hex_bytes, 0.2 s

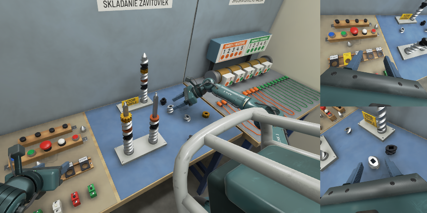R 123 589 731, -76 64 2, 3 0 100, 62. L -294 507 284, -9 66 75, 99 -1 12, 62. Base. Camera 651, 5 64 76, 100 -7 0

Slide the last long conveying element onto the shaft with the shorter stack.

7D67EA8BF8008008006EC800800800800800800709800800800
